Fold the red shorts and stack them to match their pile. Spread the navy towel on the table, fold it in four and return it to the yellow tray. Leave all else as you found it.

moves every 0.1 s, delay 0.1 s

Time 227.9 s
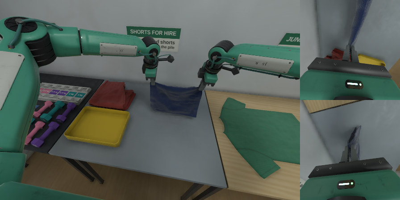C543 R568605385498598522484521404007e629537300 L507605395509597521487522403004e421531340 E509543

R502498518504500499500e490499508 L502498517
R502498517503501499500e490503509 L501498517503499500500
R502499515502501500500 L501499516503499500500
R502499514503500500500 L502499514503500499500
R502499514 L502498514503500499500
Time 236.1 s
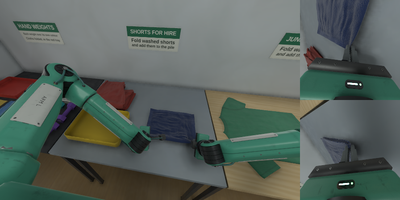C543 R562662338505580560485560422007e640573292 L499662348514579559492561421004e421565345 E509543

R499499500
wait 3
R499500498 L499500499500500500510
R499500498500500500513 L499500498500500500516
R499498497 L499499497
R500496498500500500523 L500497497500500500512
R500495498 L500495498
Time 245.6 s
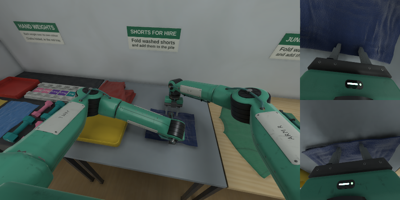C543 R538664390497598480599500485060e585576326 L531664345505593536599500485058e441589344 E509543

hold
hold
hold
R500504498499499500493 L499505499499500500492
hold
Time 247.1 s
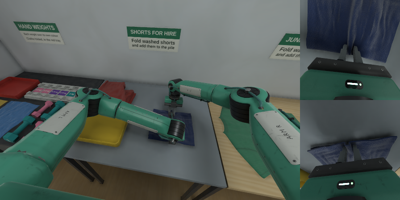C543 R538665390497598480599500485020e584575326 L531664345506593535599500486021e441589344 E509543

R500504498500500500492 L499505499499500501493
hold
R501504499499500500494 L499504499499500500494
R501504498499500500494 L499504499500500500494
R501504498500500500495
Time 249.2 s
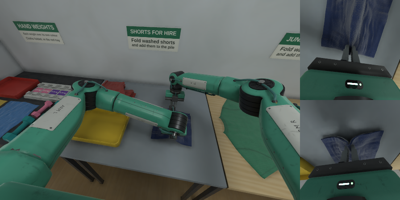C543 R538651389497598480599500485010e588566325 L531651344505593535599500486008e439581345 E509543

R500478499 L500478499
R500477499500501500500 L500478499500501500500
R500478499 L499478499
R501479499500501500500 L498479499500501500500
R501480498500502500500 L498480499500502501500e497485502
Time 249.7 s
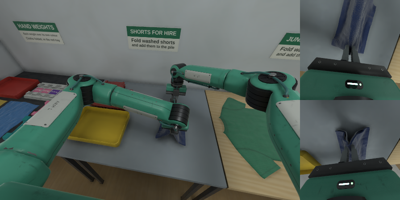C543 R538640389497598480599500484010e590560325 L531639344505593535599500485008e438575346 E509543

R501481498500502500500 L499481498
R502482499500502500500 L499482499500502500500
R502484499500502500500 L498484499500502500500
R501485499 L498486499500502500500
R500487499501502499500e498493500 L499488499500502500500
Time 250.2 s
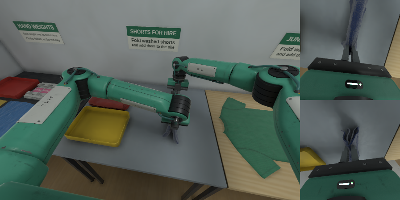C543 R538631389496598480598500481010e593555324 L530630344506593535598500482008e437568347 E509543

R500490499e497493500 L499490499
R500494499500501500500 L499494499
R500497499
hold
hold
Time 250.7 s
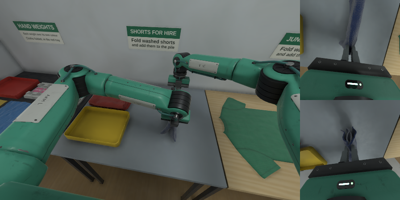C543 R539626389496598480598500479010e593551324 L530626345507593535598500480008e436566347 E509543

L499499498
hold
hold
hold
hold
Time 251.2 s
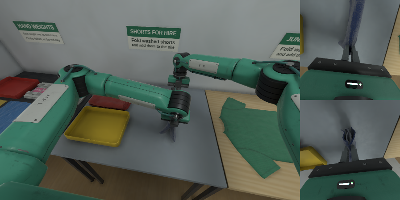C543 R539626389496598480598500479010e593551324 L529626345507593535598500480008e436566347 E509543

hold
hold
hold
hold
hold
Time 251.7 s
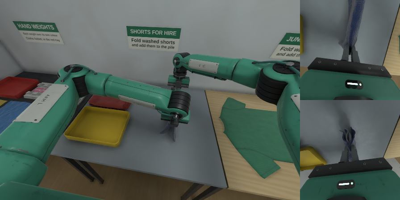C543 R539626389496598480598500479010e593551323 L529626345507593535598500480008e436566347 E509543

hold
hold
hold
hold
hold
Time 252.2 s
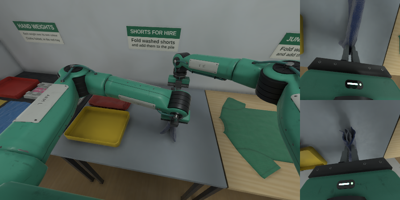C543 R539626389496598480598500479010e593551323 L529626345507593535598500480008e436566347 E509543

hold
hold
hold
R501497498500502500500 L497497499500503500500
R502496498500505500500 L494496499500506500500
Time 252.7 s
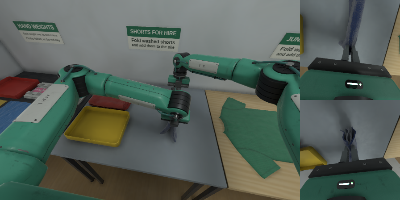C543 R539626389496598480598500479010e593551323 L529626345507593535598500480008e436566347 E509543

R502494497501507500500 L492495500500507500500
R502494497501508500500 L492494500500507500500
R503493497501508500500 L491493500500508500500
R503494496500509500500 L490493500500509500500
R503493496500510500500 L488494501500510500500
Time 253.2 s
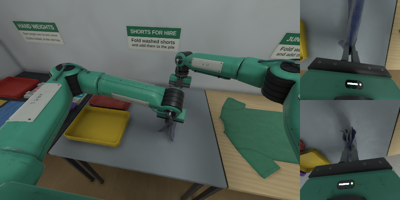C543 R540624388494598482595500468009e596550322 L526624345511593534595500468008e429564346 E509543

R503493496501510500500 L488493502501511500500
R503492495501511500500 L488493502501511500500
R504492494501512500500 L487493502500512501500
R504493494501513500500 L486493503500512501500
R503493494501513500500 L486493504501513500500
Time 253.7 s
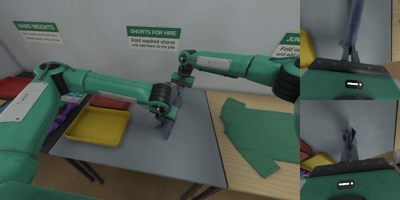C543 R542621386490598484586500450009e602547320 L520620347518593532586501450008e419562345 E509543

R503493493500513500500 L486493505501514500500
R503494492501514500500 L485494506501514501500e476495493
R502495492501514500500e505496499 L485495506501514501500e477495492
R502495491501514500500e507492495 L485495506501514500500e477497490
R501496491501515500500e508494494 L485496507501514500500e478499491
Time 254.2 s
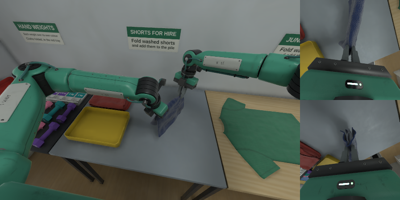C543 R543618383487598488571501430009e608544317 L512618350525593528571502430008e406560341 E509543

R501495491501515500500 L486495508501515501500
R501497490501515500500 L486497508501515501500
R500497490502515500500 L487496509501515501500
R500497490502515500500 L487497509501514501500
R499497489501515500500 L488497509501514501500
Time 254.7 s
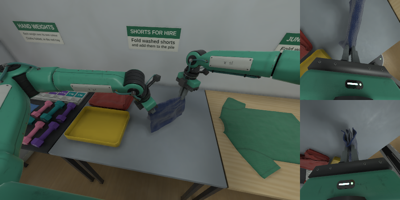C543 R543616378484598493552502415009e613539313 L505616355530593522552503415008e395559336 E509543

R498497489501514501500 L488497510501514501500
R498497490501514501500 L488497510501514501500
R497498490501514500500 L489498510501514501500
R497497490502514500500e501490496 L490498510501513501500
R497497490502513500500e501490496 L491497509501513501500
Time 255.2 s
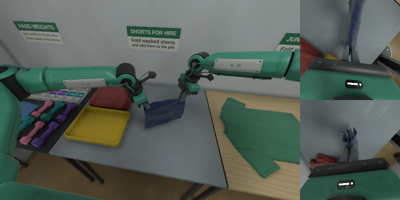C543 R542615373482598500526505404008e617535309 L499615361535593515526506404007e389560333 E509543

R497498490501512500500e501492497 L492497508502512501500
R496498491501512500500e500493498 L493498508502511501500
R496499491501511501500e499494498 L493499508501511502500
R496499492501510501500 L493499508501510502500
R496499492501510500500 L494499507501509501500
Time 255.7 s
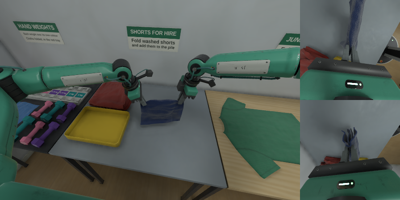C543 R539615368481598507504508400008e618530307 L495614366536593509504508400007e387560331 E509543

R496499492501509500500 L495499507501509501500
R497499493501508500500 L495499506501508501500
R498499494501508500500 L496499505501507501500
R498499495501506500500 L497499504501506501500
R499499496501504500500 L498499502
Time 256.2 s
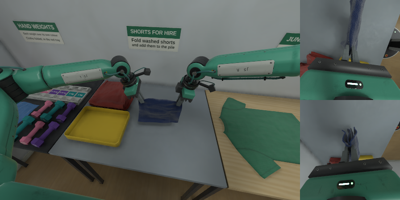C543 R537614365482598511490509401008e617527306 L493614370537593505490510401007e386561331 E509543

L499499500500501501500
hold
hold
hold
B500505500
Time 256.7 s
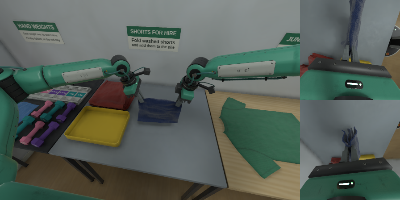C543 R536614364482597513485510402008e617526306 L492614370537593504485510402007e387561331 E509543

B500515500
B500527500
B500537500
R496499500 B500546500
L496500500 B500554500
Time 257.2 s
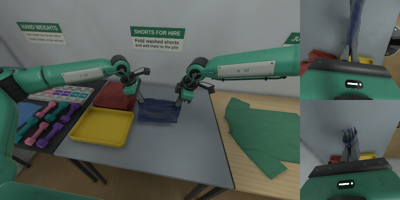C543 R536614365481597513485510402008e616526306 L492614371536593504485510402007e385561331 E509543

B500560500
B500564500
B500567500
B500568500
B500567500
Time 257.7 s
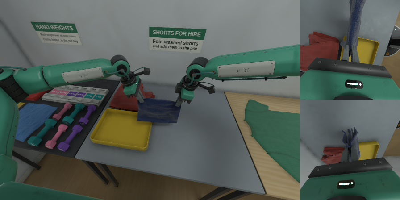C543 R536614365481597513485510402008e613526306 L492614371537593504485510402007e383561332 E509543

B500565500
B500560500
B500554500
B500546500
B500537500
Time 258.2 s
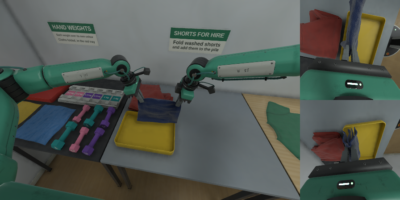C543 R536614364482598513485510402008e618526305 L493614371537593504485510402007e388561331 E509543

B500526500
B500516500
hold
hold
hold
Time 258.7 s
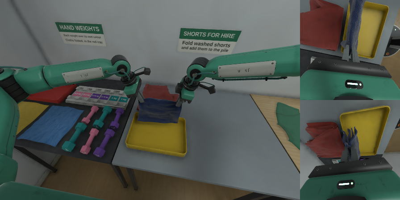C543 R537614364482597513485510402008e618526305 L493614370537593504485510402007e388561331 E509543

hold
hold
hold
hold
hold
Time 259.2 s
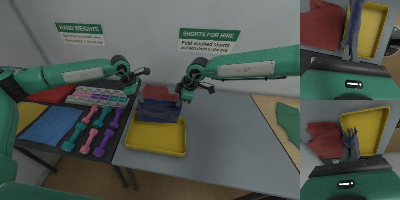C543 R536614365482597513485510402008e617526306 L492614371537593504485510402007e387561331 E509543

R501499499500500500500 L501499499500500500500
hold
R500501499502500500500 L499501500502500500500
R500503499505501499500 L499503501505500500500
R500505499507501498500 L499505501507501500500
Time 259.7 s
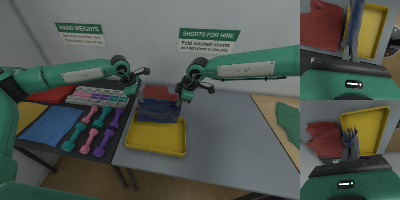C543 R536615365481597514485511402008e617526305 L492614371537593505485511402007e386561331 E509543

R500506500507501498500 L499506501508501500500
R501508501508501499500 L499507502508501500500
R501510501510501499500 L499508503509501500500
R501511500510501498500 L500510502510500499500
R501511500510501498500e497504504 L500511502511500499500
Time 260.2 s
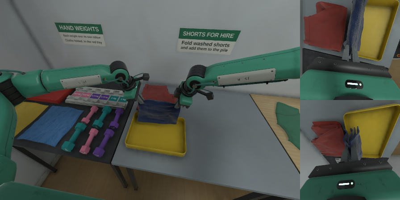C543 R536618365483595525484523404008e616524305 L492618372538591515484522404007e384563330 E509543

R501512501510500498500e500511505 L499512502511500499500
R502513502510500498500e502515505 L500512502510500499500
R502513502510500498500e503517505 L500512501509500499500
R502511501509500498500e504518505 L500511501508500500500
R502509500507500499500e505519504 L500509501507499500500
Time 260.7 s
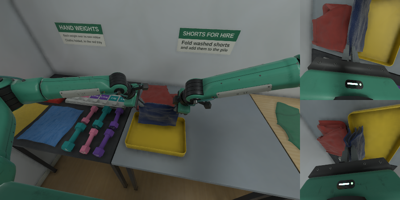C543 R536625366486589543485541410008e616528307 L492625374541586532484541410007e382567328 E509543

R502507501506501499500e505518503 L500507500506499499500
Re503512502
L499500500
hold
hold
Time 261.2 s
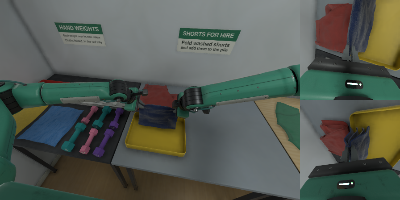C543 R536628367487586550485548413008e618535308 L492628374542583538485548413007e381570327 E509543

L500499499
hold
hold
hold
hold
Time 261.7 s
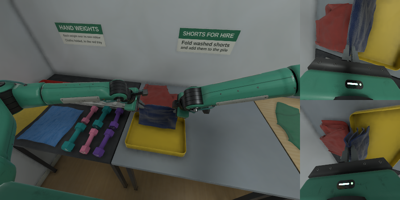C543 R536628367487586550485548413008e618535308 L492628374542583538485548413007e381570327 E509543

hold
hold
hold
R501495499 L499495500
R501490499 L499490500
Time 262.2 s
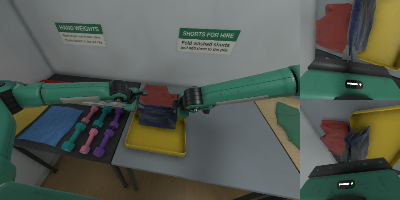C543 R536628367487586550485548413008e619535308 L492628374542583538485548413007e381570327 E509543

R502487500 L500487501
R502486501 L500485502
R502486503 L501485504
R502486505 L501486505
R503487507 L501487507e503492503
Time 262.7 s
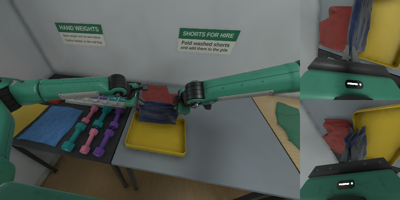C543 R536623368487586550485548413008e619531307 L493622375542583538485548413007e381567327 E509543

R503489509 L501488509e505492504
R503491512e496495501 L501490513e506494505
R504493516e495497502 L502493516
R504494519e495499503 L502493519
R504495520e495502504 L503495520
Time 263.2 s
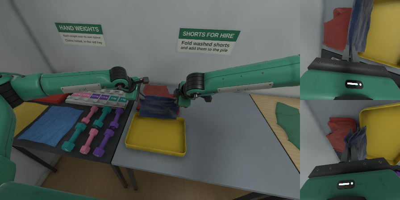C543 R537618375487586550485548413008e618529306 L494617382541583538485547413007e383564329 E509543

R505497521e494503505 L503496521
R505499520 L503498521
R505502519 L502501520
R504504518 L502503519
R503506513 L502505513
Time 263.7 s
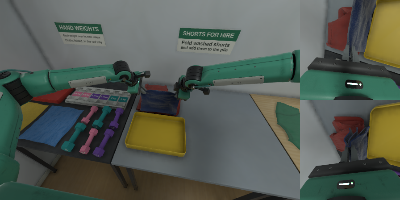C543 R538617386487586550485548413008e615530308 L495617393541583538485547413007e388564332 E509543

R503506507 L500506507
R502508501 L499508502
R502510499 L500509500
R502511499 L500510499
R502510500 L500509500
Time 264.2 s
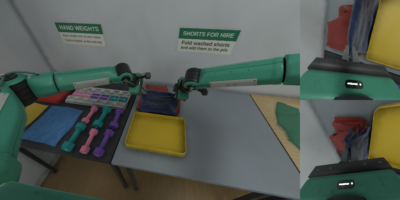C543 R539621389487586550485548414008e614533310 L496621396541583538485548413007e390566333 E509543

R502506499 L499505500
R502502499 L499501499
hold
hold
hold
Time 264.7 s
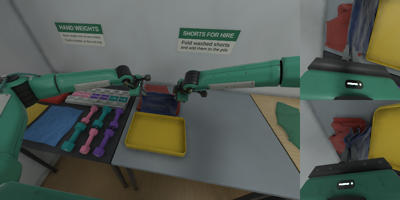C543 R539624389487586550485548414008e614535311 L496624396542583538485548413007e390568333 E509543

hold
hold
hold
hold
hold
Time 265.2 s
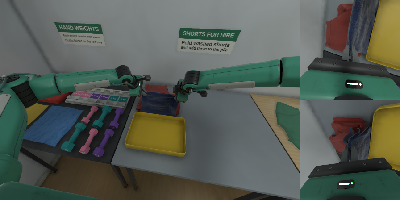C543 R539624389487586550485548414008e614535311 L496624396542583538485548413007e390568333 E509543

hold
hold
hold
hold
hold
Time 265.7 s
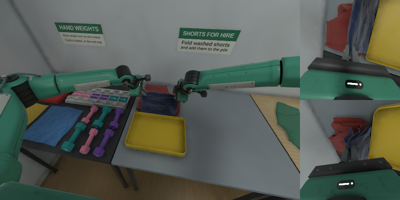C543 R539624389487586550485548414008e614535311 L496624396542583538485548413007e390568333 E509543

hold
R501501496 L499500496
R501502493 L499501493
R501502490 L498502491
R500502490e500499500 L498503491
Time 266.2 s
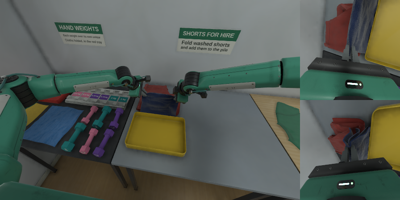C543 R539625387487586550485548414008e614535311 L495625394542583538485548413007e389568333 E509543

R500503489e500499500 L498504490
R500504489e501501500 L498504489
R500505487e501503500 L498504487
R500505487e501503500 L498504486
R500505486 L497505487
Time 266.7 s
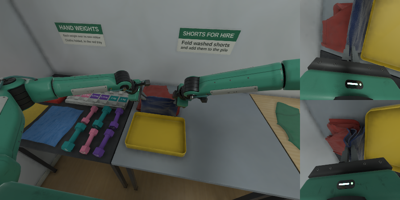C543 R538627382487586550485548414008e615535310 L495627389542583538485548413007e387569331 E509543

R500506485 L497506486
R499507485501500499500 L497506485501500501500e496502497
R499507485 L497507485e496502497
R499508484 L498507485501499500500e496503497
R500508483501500499500 L498508484501499500500
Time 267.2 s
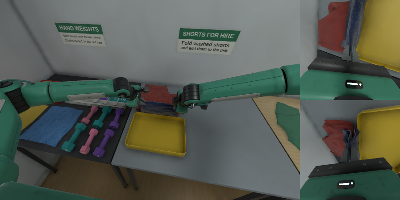C543 R537631375487585550485548414008e616537310 L493631382541582539485548414007e384571329 E509543

R500508483 L497508483
R499509483501500500500 L497509483502500500500
R499510483502500500500 L497509483
R499510483502500499500 L497510483
R499510483502500499500 L497509483502499500500
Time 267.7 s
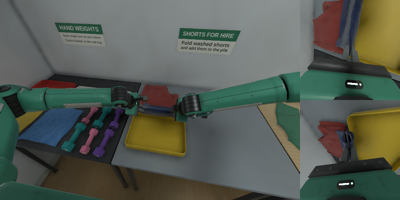C543 R536636366487584552485550415008e619541310 L492636374542581540485550415007e381574327 E509543

R499510482502500499500e500509502 L497510483
R499510482502500499500e500509502 L497510483502500500500
R499510483502500499500e500511502 L497510483502500500500
R499511483e500513502 L497511483502499500500
R499511484502500499500e501513502 L497511484502499500500
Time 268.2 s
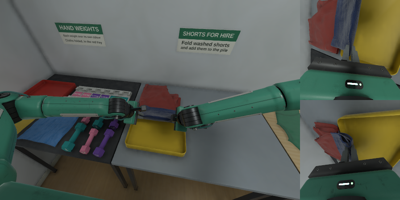C543 R534641358487583554486552416008e619546311 L491641365542580542485552416007e379578324 E509543

R500511484502500499500e500513502 L498511485
R500511484502501499500e498513503 L498510485502500501500
R499511484502501499500 L497511485
R499511485502500499500 L497511486502499500500
R499511486502500499500 L497511486502499500500
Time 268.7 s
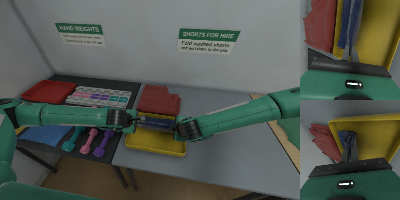C543 R533647351488582556485555417008e619553312 L490647358542579544485554417007e377583321 E509543

R500510486502500499500 L498509486502500500500
R500510486 L498509487
R500509487 L498509487501499500500
R499509487 L497508488
R499508488 L497508489e499504498
